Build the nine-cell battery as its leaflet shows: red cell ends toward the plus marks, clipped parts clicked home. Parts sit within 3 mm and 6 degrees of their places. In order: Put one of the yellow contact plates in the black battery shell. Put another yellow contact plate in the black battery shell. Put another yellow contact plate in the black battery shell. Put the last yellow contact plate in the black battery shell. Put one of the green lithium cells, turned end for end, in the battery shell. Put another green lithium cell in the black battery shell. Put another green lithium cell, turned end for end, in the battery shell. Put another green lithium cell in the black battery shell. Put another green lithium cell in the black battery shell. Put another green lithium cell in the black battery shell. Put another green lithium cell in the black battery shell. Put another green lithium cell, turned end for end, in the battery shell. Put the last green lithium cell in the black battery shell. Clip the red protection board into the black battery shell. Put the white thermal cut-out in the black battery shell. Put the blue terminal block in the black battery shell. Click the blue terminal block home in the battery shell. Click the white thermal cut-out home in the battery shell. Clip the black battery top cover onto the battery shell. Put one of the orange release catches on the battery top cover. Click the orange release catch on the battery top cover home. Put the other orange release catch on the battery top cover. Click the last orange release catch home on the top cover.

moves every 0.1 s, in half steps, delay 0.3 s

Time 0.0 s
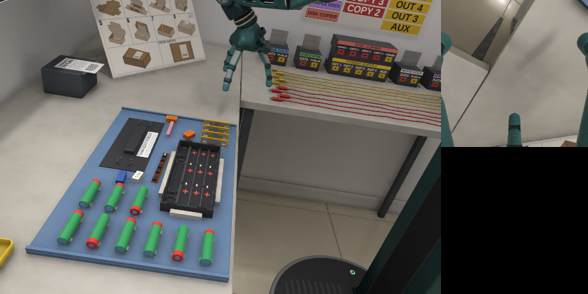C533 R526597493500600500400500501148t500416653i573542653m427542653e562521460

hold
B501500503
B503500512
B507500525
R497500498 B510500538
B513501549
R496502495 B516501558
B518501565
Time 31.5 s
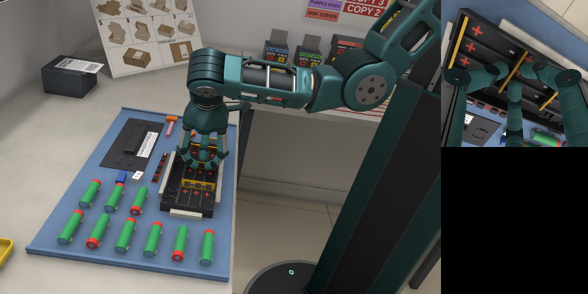C533 R504614408504600502495502400017t500483652i514508652m485508652e566552396

R505470508501530526500m501499499
R508480514500552539500m503498498
R509488519495566544500
R508492521489570542500
R508496526484570539500
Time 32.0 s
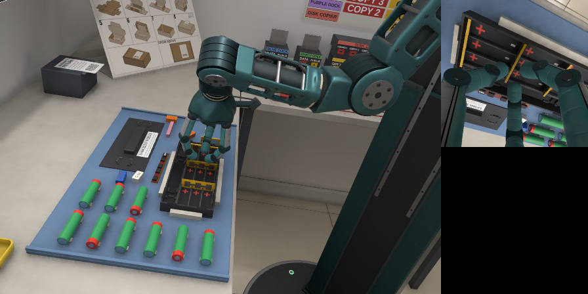C533 R504608409490599503478501402019t500483652i514508652m483510654e570554396

R507498527479572536500
R507500527472572535500
R508500526468572530500
R507498527466572526500
R506498529462572524500
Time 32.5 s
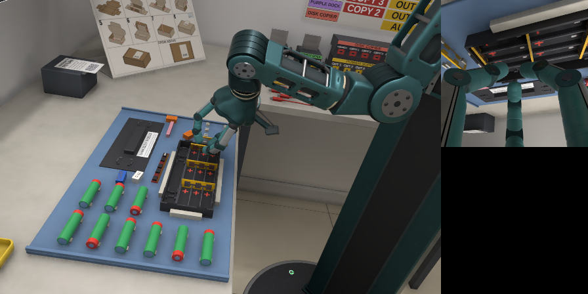C533 R506606415459591508430475433018t500483652i514508652m485509652e582558399

R506500529458570519500
R506502529457570514500
R506502529455570508500
R506500529455570506500
R504500528455570501500
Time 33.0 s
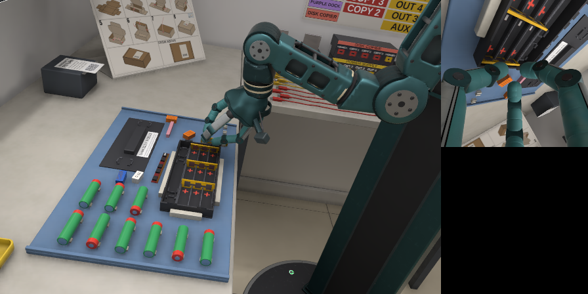C533 R507606424444582514418443510018t500483652i514508652m485509652e588559402

R504500528454570496500
R504500528455570490500
R503500527457570486500
R503502527460568481500
R502502524463562476500
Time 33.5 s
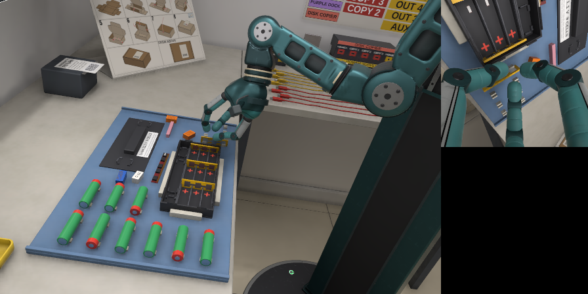C533 R509606431452587513451461578018t500483652i514508652m485509652e587558407

R500500519470550475500
R501500514478538478500
R500502507489520487500
R501500503498506496500
hold
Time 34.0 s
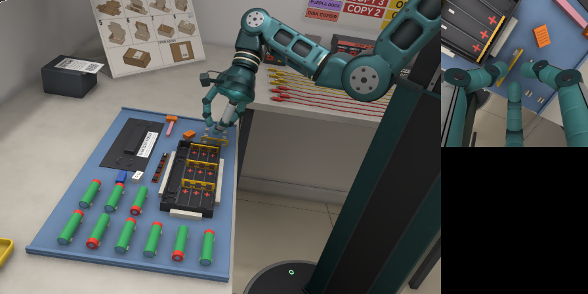C533 R510607437476597503500497600018t500483652i514508652m485509652e579556415

hold
R501510498
R500520500
R502528501
R502530501
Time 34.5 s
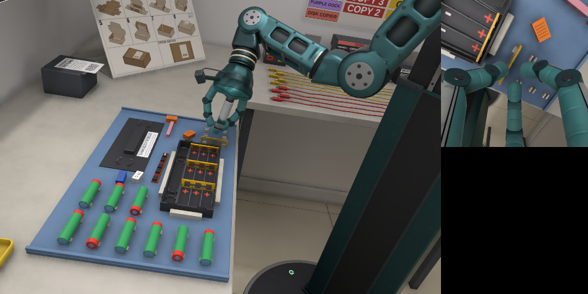C533 R511607438479598501506500600018t500483652i514508652m485509652e577555417

R502526501
R500520500
R500512500
hold
hold
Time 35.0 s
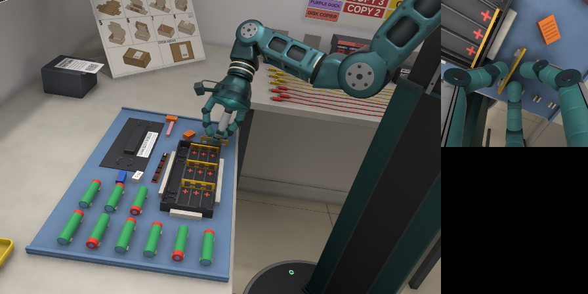C533 R511614438479598501506500600018t500483652i514508652m485509652e578555416

hold
Rt500504500i496498500m504498500
hold
Rt500504500m504498500
Rt500504500i496498500m504498500
Rt500504500i496498500m504498500
Rt500504500i496498500m504498500
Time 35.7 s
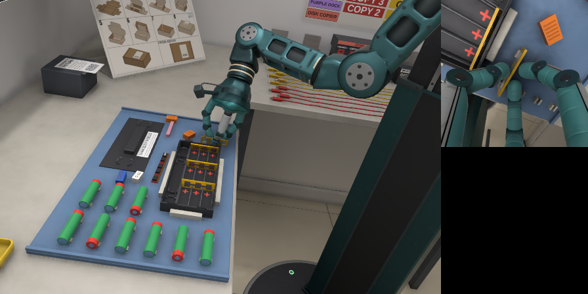C533 R511615438479598501506500600012t500485652i512507652m487507652e578555416

Rt500499500i500500499m505497500
Rt500502498i497498498m503498498
Rt500506497i493496496m506497496
Rt500510495i490494494m508495494
Rt500510495i490494494
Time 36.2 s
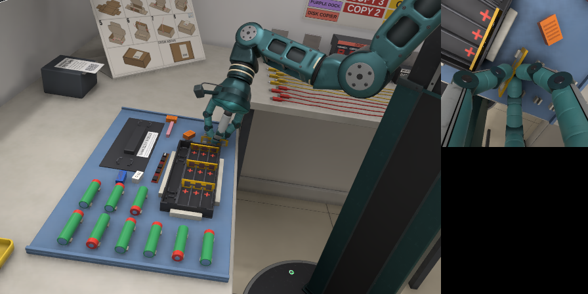C533 R511615438479598501506500600005t500488653i509505653m491505653e578555416

Ri491494495m508495495
Ri492495496m508495495
Rt500509496i492495496m508495495
Ri492494495m508495495
R500486500
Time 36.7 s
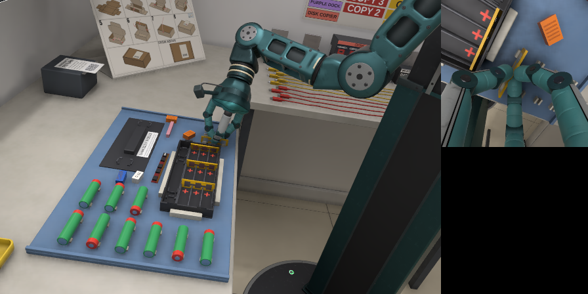C533 R511615438479598501506500600001t500489652i507504651m493504651e578555416

R500460500i493494495m508494495
R499452478i493494495m507494495
R494462439i493494495m507494495
R490478408i491495494m509495494
R489492393
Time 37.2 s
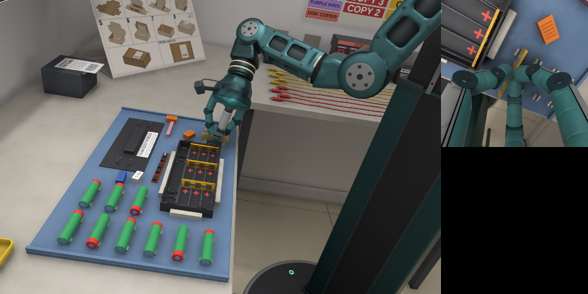C533 R511611438479598502506500600001t500489652i507504652m493504651e578555416

R488498391
R488500391
R487502392
R487500392
R488500391
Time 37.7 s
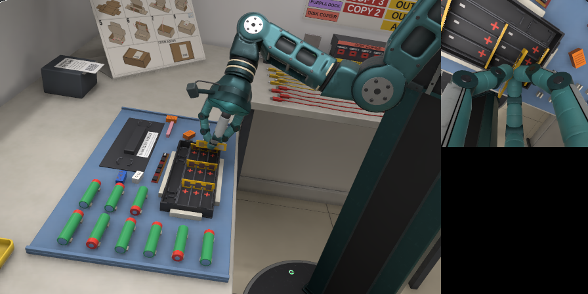C533 R508606414480598502506499600001t500489652i507504651m493504651e582557407

R489502393
R490504408
R492508430
R495508457
R497504482
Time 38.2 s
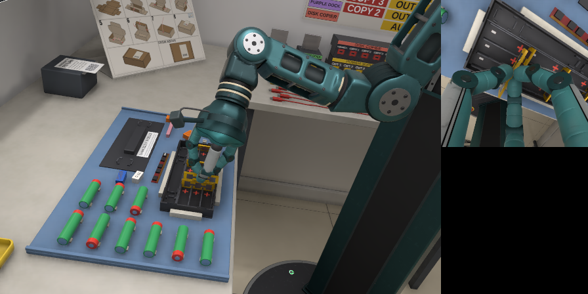C533 R504606385480598502506499600001t500489652i507504651m493504651e582558400

hold
hold
hold
R500510504495498501500
R499518506491496504500
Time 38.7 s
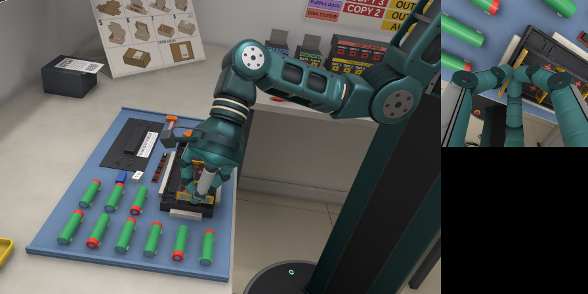C533 R502607374479598502506499600001t500489652i507504651m493504651e581557397

R500516504494498503500
R501512503
R503510499
R502510497
R502506497
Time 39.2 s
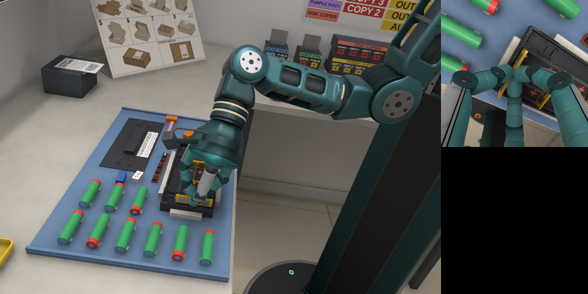C533 R502610375478597497504504600001t500489652i507504651m493504651e582558398

hold
hold
R500502500i491495495
Rt500505497i495497497m505497497
R500500500t500499499i503501500m497502500
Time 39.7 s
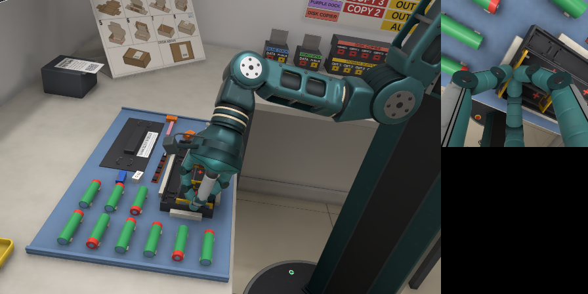C533 R503612375477597497504504600001t500489652i507504651m493504651e582558398

Rt500494500i508504501m492504501
Rt500494500i508505501m492505501
Rt500495501i508505502m493504502
Ri503502501m497502501
Rt500500501
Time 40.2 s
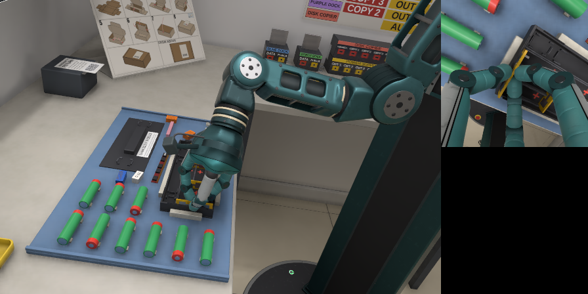C533 R503612375477597497504504600006t500487652i509505651m491505651e582558398

Rt500501500
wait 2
R500482500
R500466500
R500474500
hold
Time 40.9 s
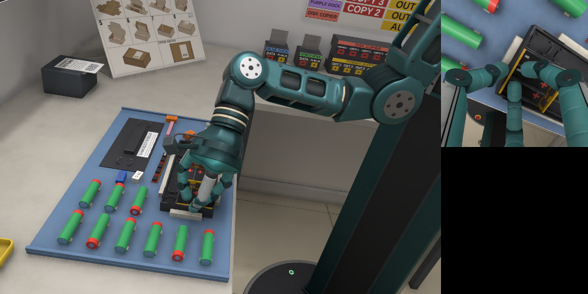C533 R503612375477597497504504600018t500483653i515509653m485509653e582558398

hold
R500500500
R500496500
R500474500
R500450500
R500434500
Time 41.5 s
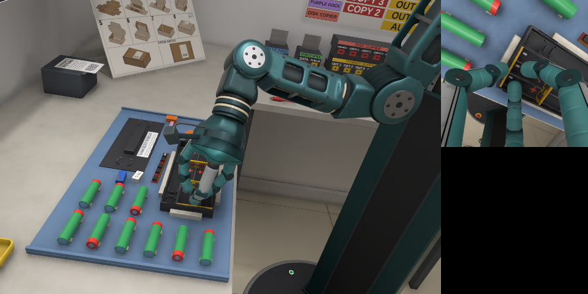C533 R503607375477597497504504600018t500483653i515509653m485509653e582558398

R500432500
R500458500
R500486500
hold
hold
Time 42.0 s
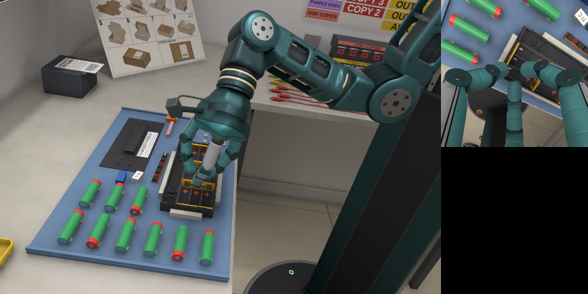C533 R503594375477597497504504600018t500483653i515509653m485509653e580557398

R500502500
R500510500e500510500
R500526500e500526500
R500542500e502538501
R500548500e502542501
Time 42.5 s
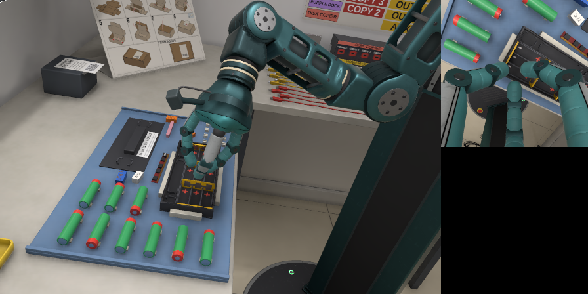C533 R503593375477597497504504600018t500483653i515509653m485509653e579557398

R500550500e502542501
R500544500e502540501
R500530500e497538501
R500512500e497526501
hold
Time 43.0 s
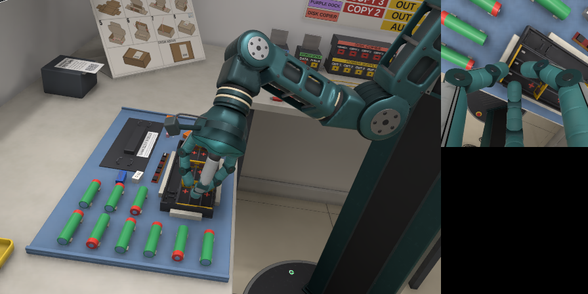C533 R503605375478597497504504600018t500483653i515509653m485509653e580567398

hold
hold
hold
R500502488502492497500
R498502476504484493500
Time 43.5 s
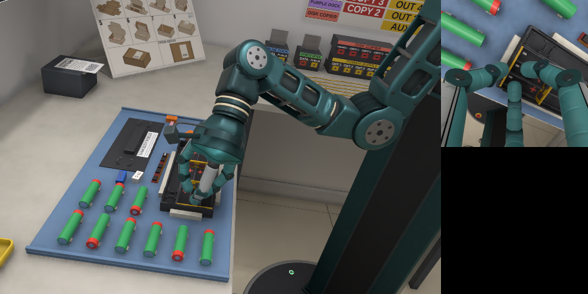C533 R503607375477597497504504600018t500483653i515509653m485509653e579572398

R496500463506476490500
R496500456507470488500
R496500451505468487500
R497500450506466485500
R496500451505466484500
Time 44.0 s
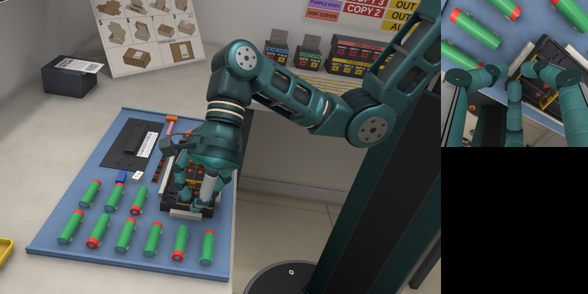C533 R502608369484599498490501600018t500483653i515509653m485509653e574570396

R496500456504470486500
R496500463502476489500
R498500471501482491500
R499498486500490496500
hold
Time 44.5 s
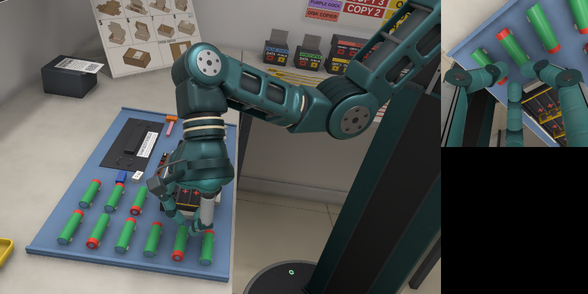C533 R501608356497600500461499592018t500483653i515509653m485509653e560563389

R500500500
hold
Rt500499500i507504500
Ri506504499
Ri506504499
Ri508505500
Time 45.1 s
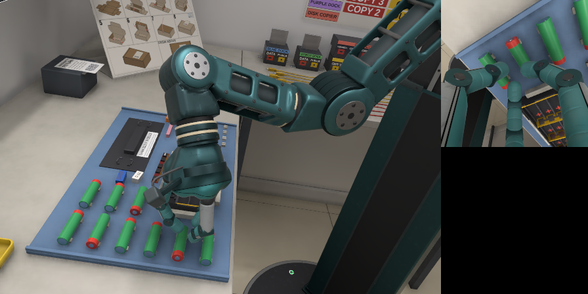C533 R501608353500600500455500589018t500483653i515509653m485509653e556561387

Ri509505501
Ri508505501
hold
hold
hold
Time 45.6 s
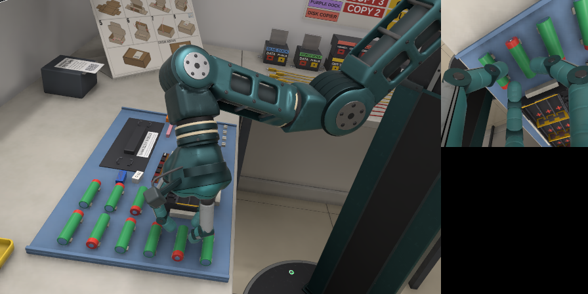C533 R501608353500600500455500589027t500482653i527515652m485509653e556561387

hold
R500510500
R500520500
R502528501
R502530501
R500528500
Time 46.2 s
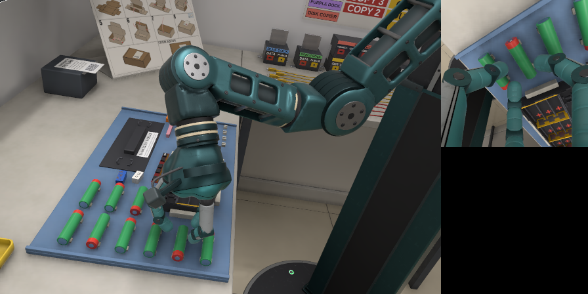C533 R501609353500600500455500589030t500482653i530517653m485509653e556561387

R500522500
R500512500
hold
R500500500
hold
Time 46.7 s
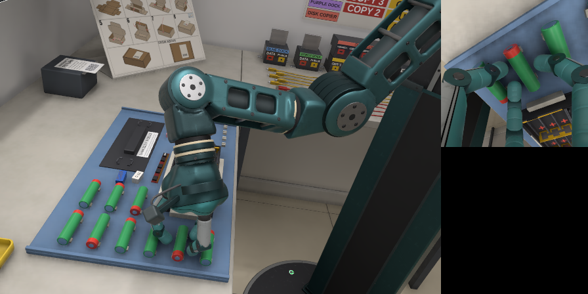C533 R501615353500600500455500589030t500482653i530517653m485509653e557561387

Rt500510500i491495500m506496500
Ri493496501
Ri492496501m507496500
Ri491495499
Ri490494498
Rt500501499i490494498
Rt500502498m503498498
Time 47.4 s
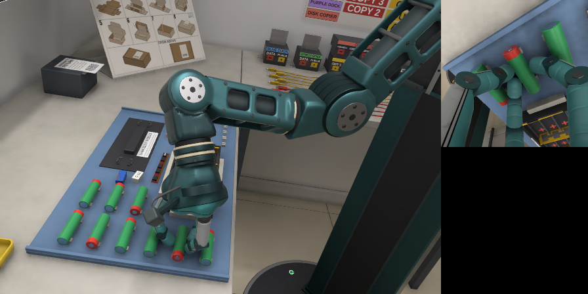C533 R501616353500600500455500589016t500491653i525514654m490506653e557561387

Rm504498498
Rt500503498m505497498
Rt500504498m505497497
hold
hold
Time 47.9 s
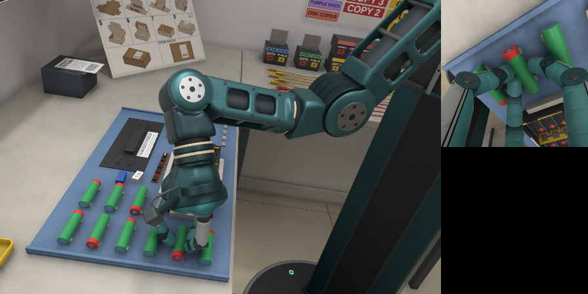C533 R501616353500600500455500589013t500491652i523513655m492505653e557561387

R502478501
R498454499501496503500
R480450498493480519500
R463462499488460537500
R453476509491446546500
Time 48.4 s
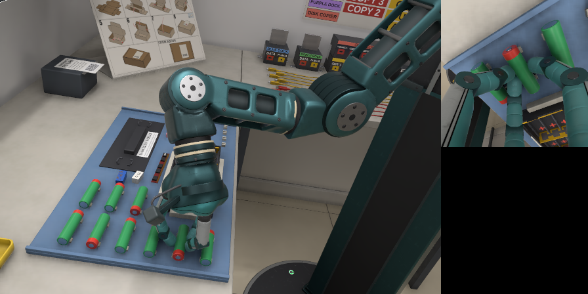C533 R501615354500600500455500589012t500492652i523513655m493504652e557561387

R450484517498438550500
R453490524508434549500
R458494528518434548500
R462496533526434546500
R467496536533436543500
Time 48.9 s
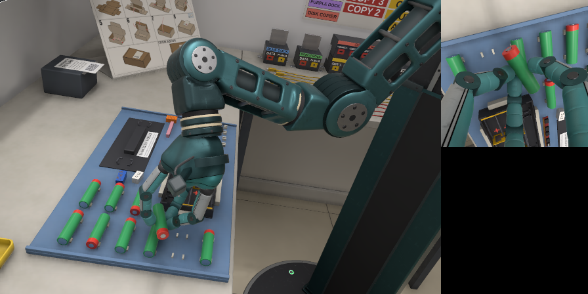C533 R491605355469594488427484566012t500492652i523513655m493504652e558562389

R470496538540438538500
R475496543546438532500
R481498547553438524500
R486500547556440519500t500500501m500500501
R492500549557440513500
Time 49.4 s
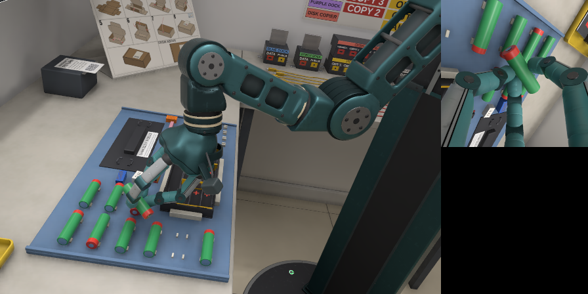C533 R480604365442580484418442505012t500492652i523513655m493504652e561564390

R498500550559440507500t500500502
R505500550557440499500m501499499
R510500550556440491500t500501500m502499498
R516502551553438485500t500502498m503498497
R523504548548436477500
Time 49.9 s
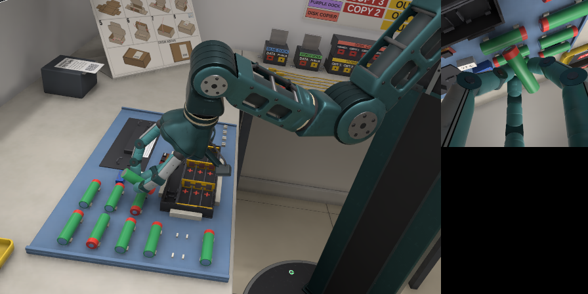C533 R477604377439578488442446439013t500491653i523513655m492505653e564566390

R528506547542434469500
R532506544535434465500
R536508542528436461500
R539510537520442458500
R536510526512454460500
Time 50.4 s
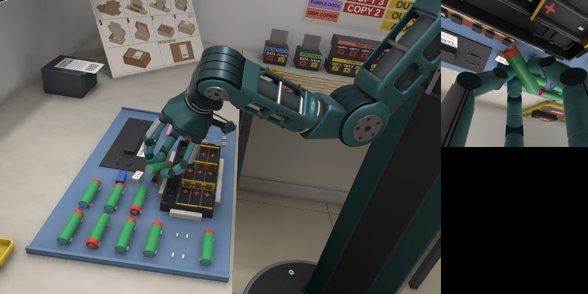C533 R482604391457590496489491401013t500491653i523513655m492504652e567567391

R530510516506466466500
R518508508502482480500
R506502501500494493500
hold
hold
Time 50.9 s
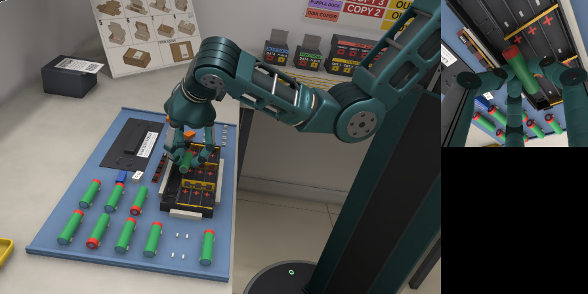C533 R494608401497600500542502409013t500491653i523513655m492504652e566567394

R500502500506500501500
R500506500512500500500
R501508498514500499500
R501508498514498499500
R501508498510498499500
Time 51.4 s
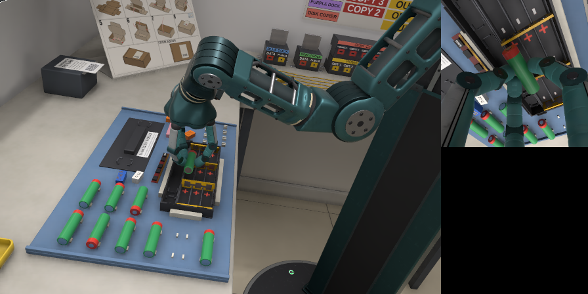C533 R495608401500600502545502411013t500491653i523513655m492504652e566567394

R502510501
R501506498
R500502496
R500498493
R500498493
